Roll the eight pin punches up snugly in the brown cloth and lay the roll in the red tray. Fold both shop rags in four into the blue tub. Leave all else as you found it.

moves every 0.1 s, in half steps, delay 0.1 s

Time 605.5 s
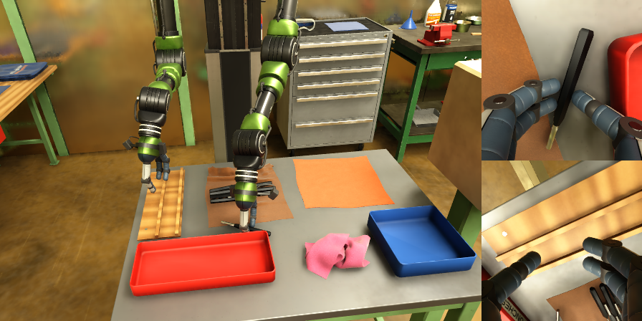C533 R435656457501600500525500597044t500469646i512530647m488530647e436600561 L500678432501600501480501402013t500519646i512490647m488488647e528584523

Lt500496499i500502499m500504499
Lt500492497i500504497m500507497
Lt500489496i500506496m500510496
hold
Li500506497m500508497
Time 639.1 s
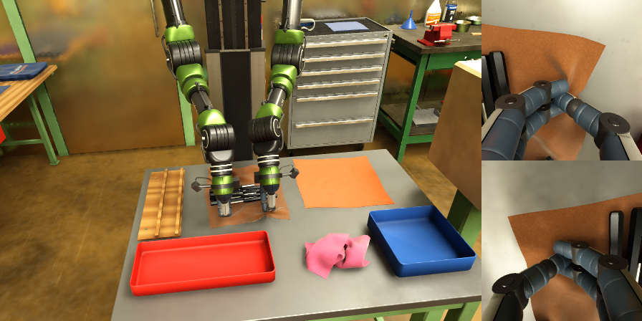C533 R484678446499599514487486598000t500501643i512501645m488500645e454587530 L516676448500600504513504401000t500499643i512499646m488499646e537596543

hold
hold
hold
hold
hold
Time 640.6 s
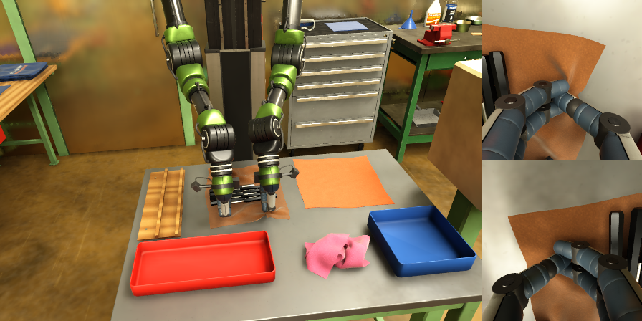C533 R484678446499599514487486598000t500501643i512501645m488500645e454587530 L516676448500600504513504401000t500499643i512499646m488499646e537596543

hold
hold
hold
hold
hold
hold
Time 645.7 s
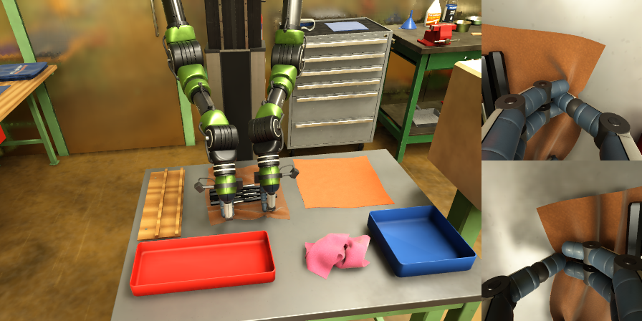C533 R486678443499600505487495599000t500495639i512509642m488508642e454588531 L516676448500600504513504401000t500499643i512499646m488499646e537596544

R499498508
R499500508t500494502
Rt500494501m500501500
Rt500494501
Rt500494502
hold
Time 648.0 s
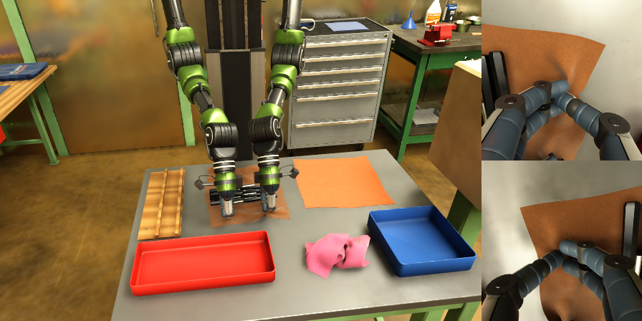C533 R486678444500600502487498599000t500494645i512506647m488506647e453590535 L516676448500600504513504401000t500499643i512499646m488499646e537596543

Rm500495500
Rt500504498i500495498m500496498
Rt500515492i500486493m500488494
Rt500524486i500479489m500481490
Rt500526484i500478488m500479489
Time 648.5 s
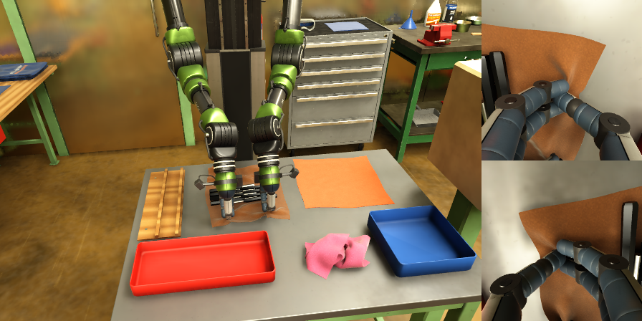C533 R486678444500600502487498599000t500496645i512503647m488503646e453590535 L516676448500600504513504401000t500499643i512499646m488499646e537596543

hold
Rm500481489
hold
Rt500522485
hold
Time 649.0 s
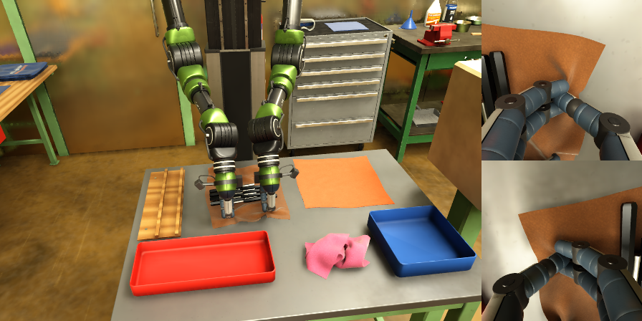C533 R486678444500600502487498599000t500500644i512501646m488501646e453590535 L516676448500600504513504401000t500499643i512499646m488499646e537596543

hold
hold
hold
R498498504t500521486 L500496504
R499492506 L500494504
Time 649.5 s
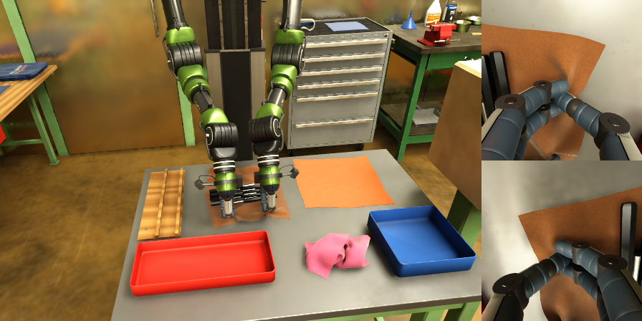C533 R486678444500600502487498599000t500500643i512501646m488501646e453590535 L516676448500600504513504401000t500499643i512499646m488499646e537596543

R499484508 L499490506
R499478508 L499486506
R499476508 L499486508
R499480508 L499488508
R499486506 L499492506
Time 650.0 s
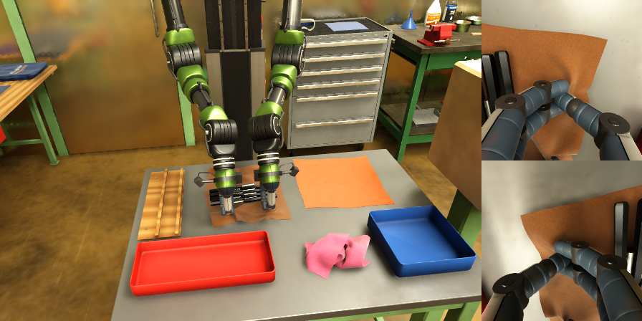C533 R486675445500600502487498599000t500500643i512501646m488501646e452591537 L516675449500600504513504401000t500499643i512499646m488499646e537596545

hold
Lt500506502i500497501m500497501
hold
hold
Lt500498499i500502498m500502498
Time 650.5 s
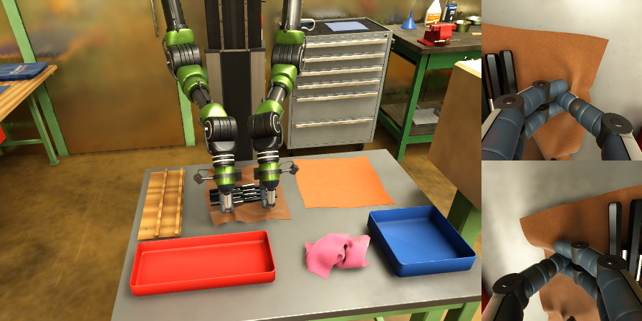C533 R486674445500600502487498599000t500500643i512501646m488501646e452592538 L516674449500600504513504401000t500503645i512497647m488497647e537597545

Lt500498499
Li500502499m500502499
Lt500501500i500501500m500501500
Lm500501500
Lm500500499
Lt500501500m500500499
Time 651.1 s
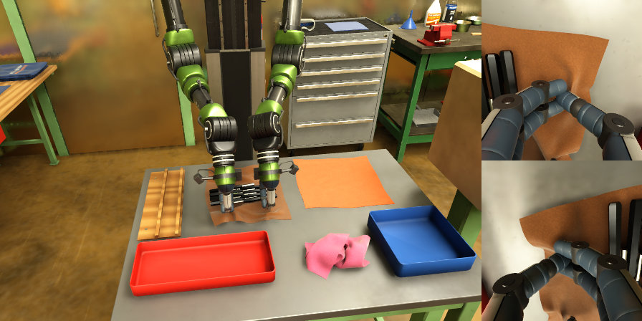C533 R486674445500600502487498599000t500500643i512501646m488501646e452592538 L516674449500600504513504401000t500503644i512497646m488497646e537597545

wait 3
Lt500501500i500500499m500499500
L500498500t500504501i500497500m500496501
L500498498t500511501i500490500m500490501
L500498496t500509501i500492501m500492501
L500500496t500512501i500489501m500489501
L499500494t500506501i500494501m500494501
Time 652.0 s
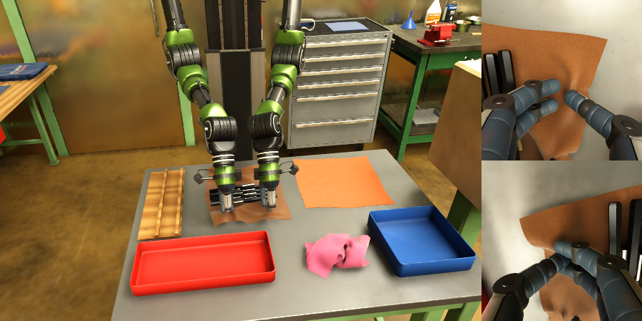C533 R486674445500600502487498599000t500500643i512501646m488501646e452592538 L516674449500600504513504401006t500512645i512489646m488489647e537596545

L499500494t500507500i500492500m500493500
L499500492t500504500i500495500
L499500494t500506500i500494500m500494500
L499500494i500496500m500496500
L500500496502500500500t500505501i500495500m500495500
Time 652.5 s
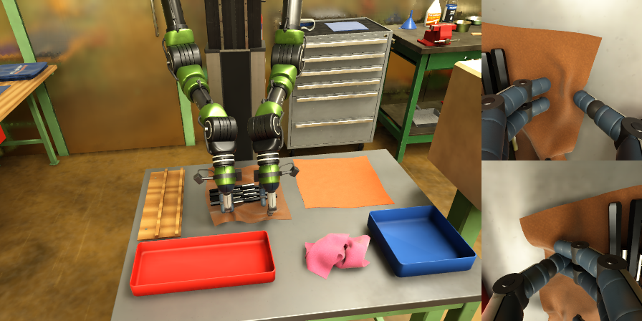C533 R486674445500600502487498599000t500500643i512501646m488501646e452592538 L516674447500600504513504401026t500522645i512479647m488479647e537596543

L502500496t500503500
L500500496t500505500i500495500m500495500
hold
hold
hold
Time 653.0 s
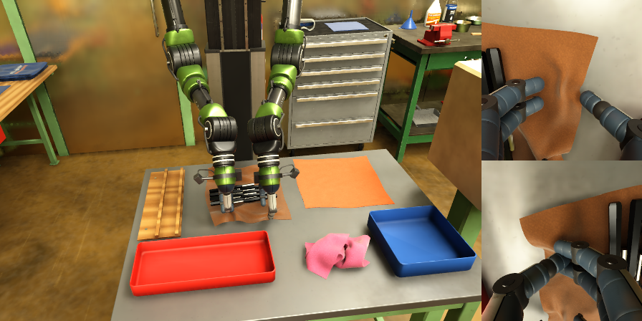C533 R486674445500600502487498599000t500500643i512501646m488501646e452592538 L516675446500600505513505401038t500528646i512473647m488473647e537595541

L500498502
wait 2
L500502502t500499500
L502508504i500501500m500501500
L503512506
L503514506
L500514504
L500512504
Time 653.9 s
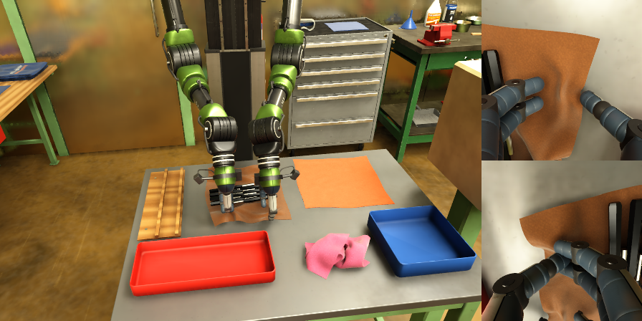C533 R486674445500600502487498599000t500500643i512501646m488501646e452592538 L516676446500600505513505401038t500528646i512473647m488473647e537595541

L500508502
hold
hold
hold
L500506504
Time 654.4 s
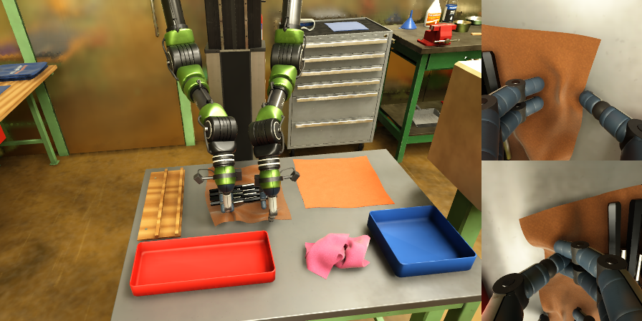C533 R486674445500600502487498599000t500500643i512501646m488501646e452592538 L516678446500600504513504401036t500527645i512474647m488473647e537595541

Li500501499m500501499
Lt500497500i500504499m500504499
L501506506t500493498i500507498m500507498
L499506508t500485495i500512497m500512497
L499504508504500502500t500483495i500513497m500513497
L499502508t500484494i500513496m500513496
Lt500493498i500507498m500507498
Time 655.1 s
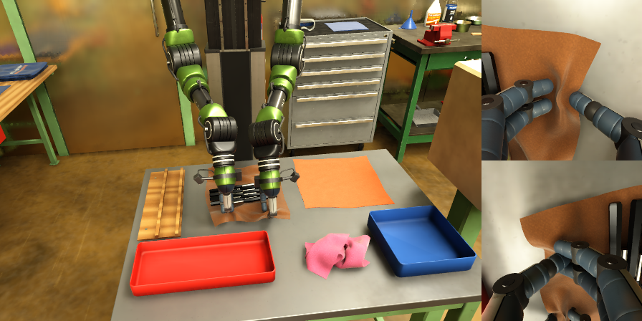C533 R486674445500600502487498599000t500500643i512501646m488501646e452592538 L516679447500600505513505401011t500513641i512485644m488485644e537595541

L501498506t500502502i500501501m500501501
Lt500506505i500497503m500497503
Lt500507504i500495503m500495503
L500498504502500500500t500507503i500495502m500495502
Lt500508503i500494502m500494502
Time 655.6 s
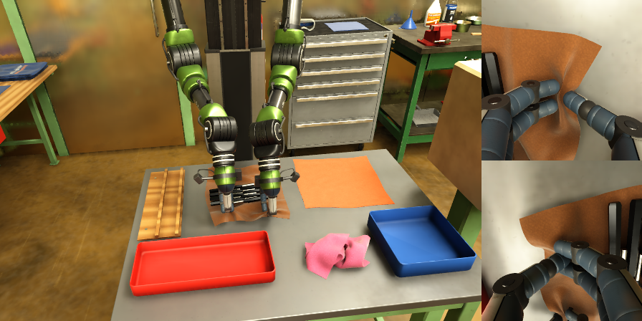C533 R486674445500600502487498599000t500500643i512501646m488501646e452592538 L516678447499600506513506401005t500511642i512488645m488488645e537595541

L498500504t500507503
Lt500507503
Lt500507503
Lt500507503
Lt500507503
Lt500508503
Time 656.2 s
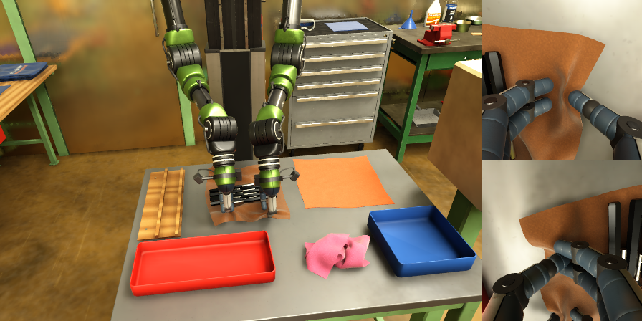C533 R486674446500600502487498599000t500500643i512501646m488501646e452592538 L516678448499600507513507401016t500516645i512483647m488483647e537595541

hold
Lt500503501i500501500m500501500
L500506504
L500506504502500500500t500499500i500502500m500502500
L501506506t500492497i500507498m500507498
L501506508t500485494i500511496m500511496
L501504508t500479490i500517493m500517493
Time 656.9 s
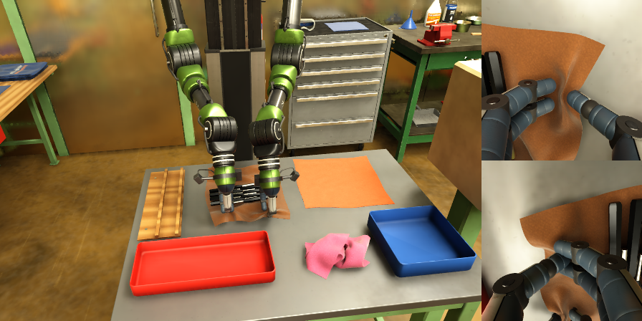C533 R486674445500600502487498599000t500500643i512501646m488501646e452592538 L516678448499600507513507401007t500512643i512487646m488487646e537595541

Lt500482491i500515493m500515493
L499498506i500512495m500513495
Lt500487493i500512495
Lm500513494
Lt500486493i500513495m500514494
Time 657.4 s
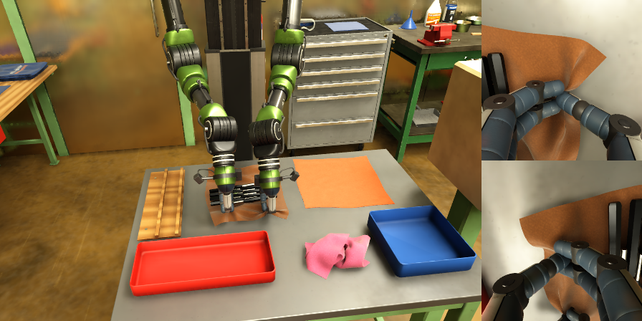C533 R486674445500600502487498599000t500500643i512501646m488501646e452592538 L516678449499600508513508401000t500503640i512494644m488493644e537595542

Li500513494
hold
Lt500485492m500515493
hold
Li500514494
hold
Li500514493
L500498502
R498498502498500500500 L500492504496500500500
L499484506492500499500
R498496504496500500500 L499474508488500499500
R499494506 L497466512488500497500i500514493
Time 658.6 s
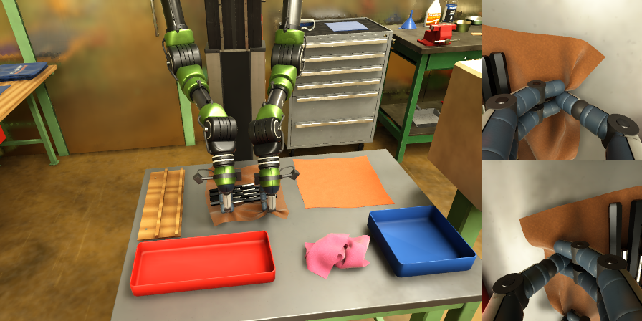C533 R486674445500600502487498599000t500500643i512501646m488501646e452592538 L516677449499600505513505401000t500503641i512494644m488493645e537596543

R499488510 L497462514490500499500
R497482514 L497464516
R498476518 L498464518
R496468522 L496468522
R496468526 L496470526
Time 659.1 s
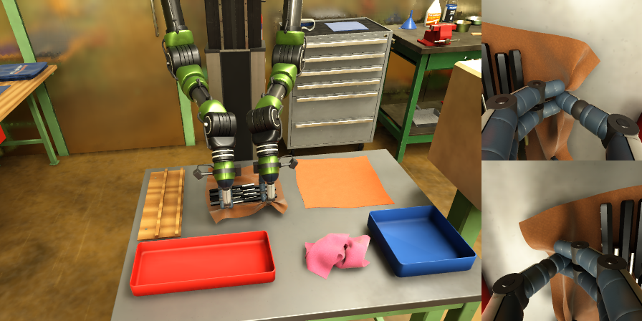C533 R485671447500600500487500599000t500500643i512501646m488501646e451593541 L516670451500600500513500401000t500502641i512494644m488493645e538598550

R497468530 L496474528
R497472532 L497476530
R497478532 L497480532
R495484535 L495484535
R495486537 L495486537
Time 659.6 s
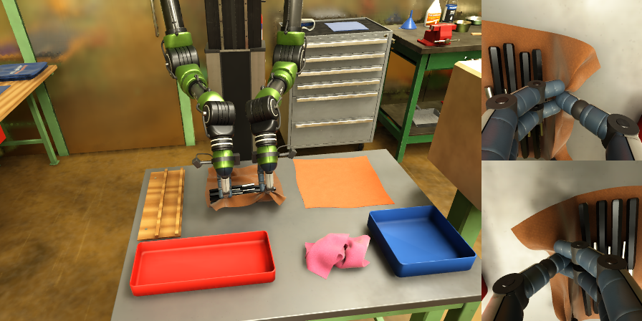C533 R485665453500600500487500599000t500500643i512501646m488501646e448596548 L515666457500600500513500401000t500502641i512494644m488493645e540600556

R495490537 L495488537
R495492537 L495492537
R495496535 L495496535
R495500535 L495500535
R495504533 L495504533
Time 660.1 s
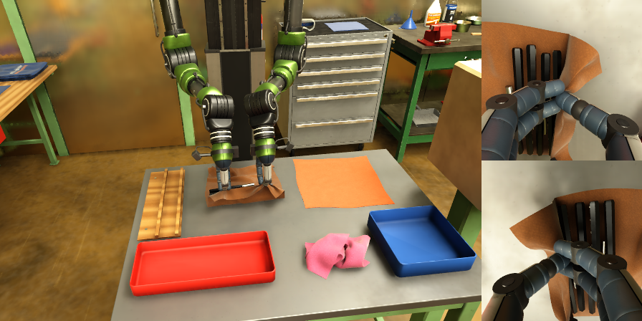C533 R484664460500600500487500599000t500500643i512501646m488501646e446598555 L514664464500600500513500401000t500502641i512494644m488493645e541601562

R497508530 L497508532
R496508528 L496510528
R496510528 L496510528
R496512526 L496514526
R496516526t500495502i500503501m500503501 L496514526
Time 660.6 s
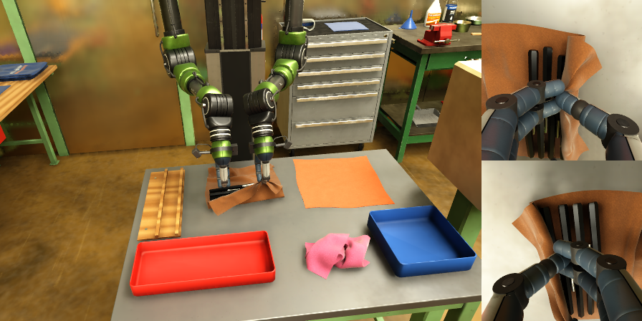C533 R483666465500600500487500599000t500500643i512500646m488501646e444600560 L513666469500600500513500401000t500502641i512494644m488493645e543601567

R496518524i500504501 L498518524
R498518522i500503500 L498518524
R498516518t500499500i500500499 L498516518
R497514516t500501499i500498499m500498499 L497512514
Rt500502499i500498499 L499508508
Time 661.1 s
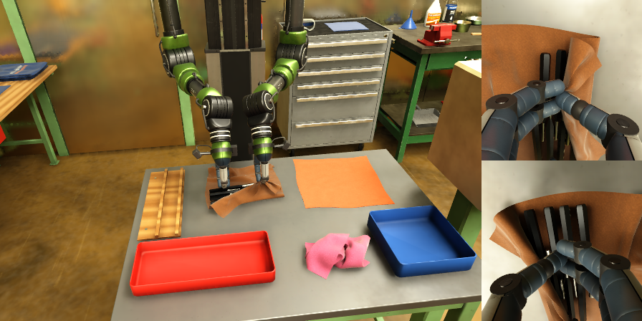C533 R483669470500600500487500599000t500497644i512503646m488503647e442600563 L513669473500600500513500401000t500502641i512494644m488493645e544601570

Rt500499500i500500499m500499499
Ri500501500m500501500
hold
Ri500499500m500499500
Rm500499500
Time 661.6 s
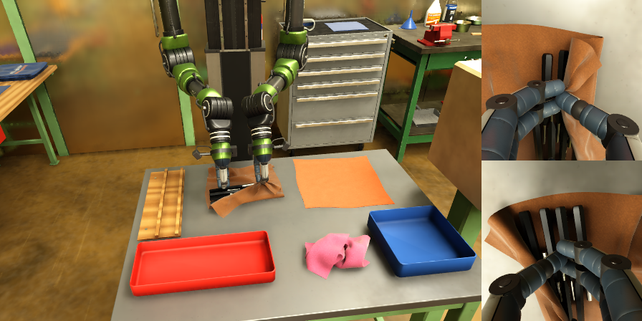C533 R482670470500600500487500599000t500497644i512503646m488504646e442601564 L513670474500600500513500401000t500502641i512494644m488493645e544601570

Ri500500499
Rt500499500i500501500m500500499
hold
hold
hold
hold
Rt500499500
hold
hold
hold
Rm500501500
hold
hold
hold
Rt500498500
Rm500501501
Ri500501500
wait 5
Rm500499500
hold
hold
hold
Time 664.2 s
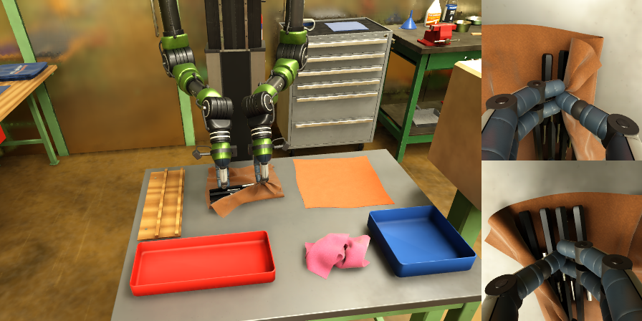C533 R482670470500600500487500599000t500495643i512504646m488504646e442601564 L513670474500600500513500401000t500502641i512494644m488493645e544601570

hold
Rt500500501
hold
hold
Ri500499500
Lt500485492
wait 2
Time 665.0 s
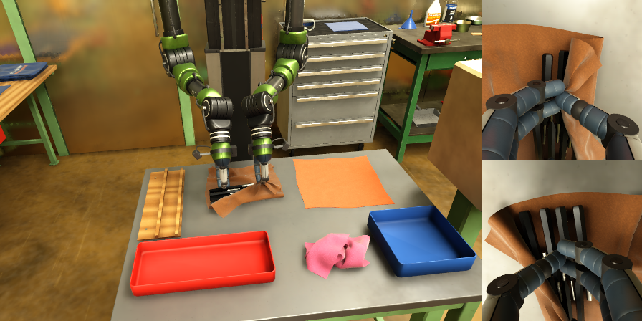C533 R482670470500600500487500599000t500495644i512504646m488504646e442601564 L513670474500600500513500401000t500502641i512494644m488493645e544601570

Rt500501500 Lm500516492
Lt500485491i500515492
hold
hold
Rm500499500
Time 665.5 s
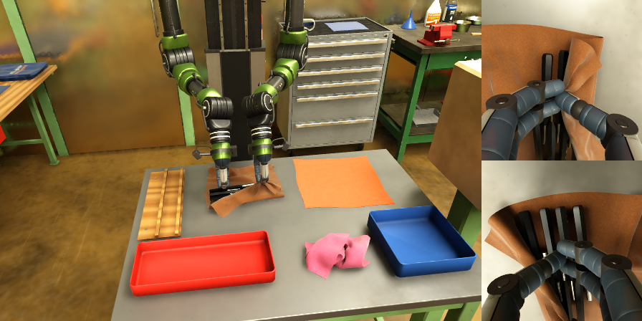C533 R482670470500600500487500599000t500496644i512504646m488504646e442601564 L513670474500600500513500401000t500502641i512494645m488493645e544601570

Rm500498499
hold
hold
hold
hold
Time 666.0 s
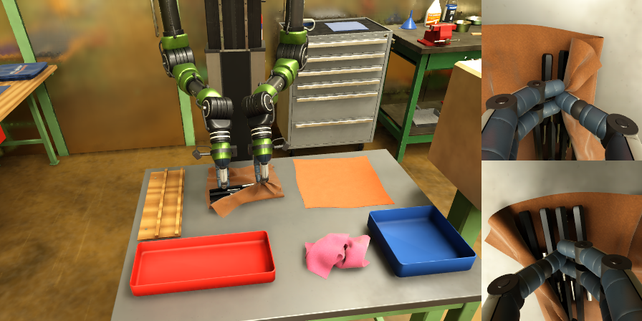C533 R482670470500600500487500599000t500496644i512504646m488504646e442601564 L513670474500600500513500401000t500502641i512494645m488493645e544601570

hold
hold
hold
hold
hold
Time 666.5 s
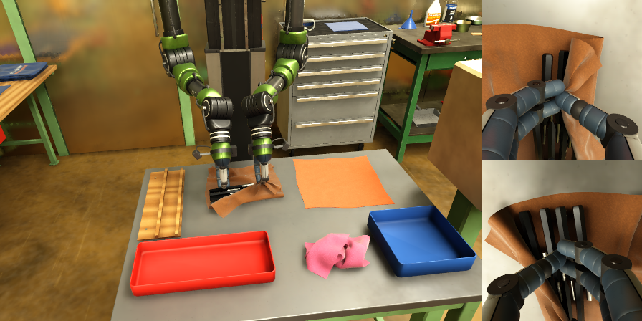C533 R482670470500600500487500599000t500496644i512504646m488504646e442601564 L513670474500600500513500401000t500502641i512494645m488493645e544601570

hold
hold
hold
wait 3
Ri500498499
hold
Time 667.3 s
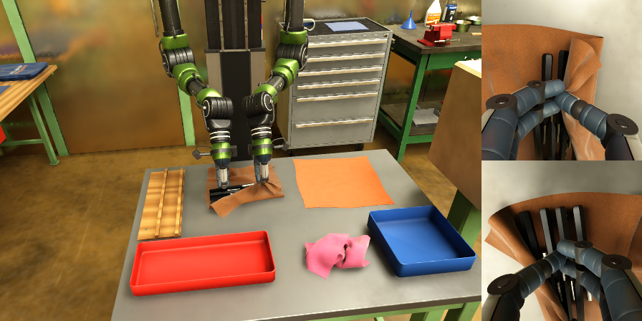C533 R482670470500600500487500599000t500496644i512504646m488504646e442601564 L513670474500600500513500401000t500502641i512494645m488493645e544601570

hold
hold
hold
hold
hold
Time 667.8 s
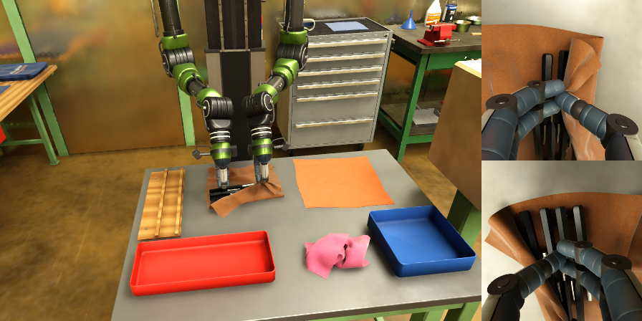C533 R482670470500600500487500599000t500496644i512504646m488504646e442601564 L513670474500600500513500401000t500502641i512494645m488493645e544601570

hold
hold
hold
hold
hold
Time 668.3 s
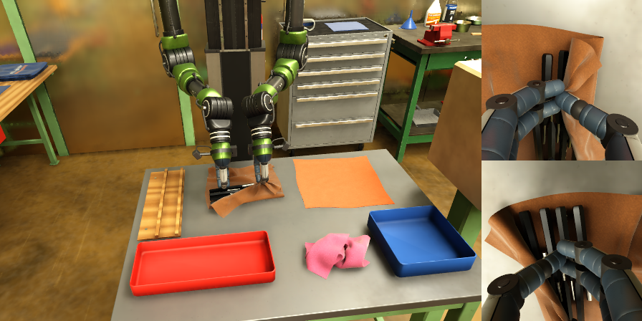C533 R482670470500600500487500599000t500496644i512504646m488504646e442601564 L513670474500600500513500401000t500502641i512494645m488493645e544601570

hold
hold
hold
hold
hold
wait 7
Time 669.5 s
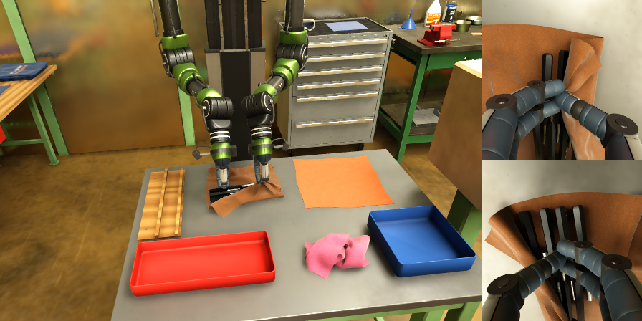C533 R482670470500600500487500599000t500496644i512504646m488504646e442601564 L513670474500600500513500401000t500502641i512494645m488493645e544601570

hold
hold
hold
hold
hold
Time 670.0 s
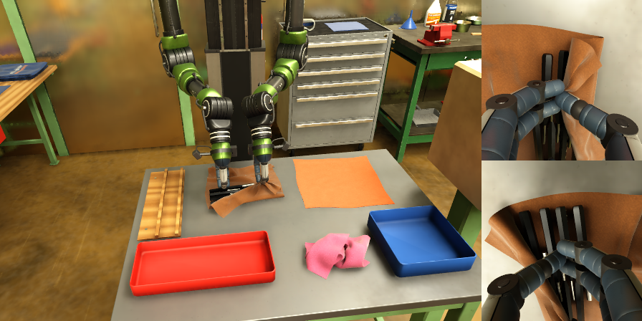C533 R482670470500600500487500599000t500496644i512504646m488504646e442601564 L513670474500600500513500401000t500502641i512494645m488493645e544601570

hold
hold
hold
hold
hold
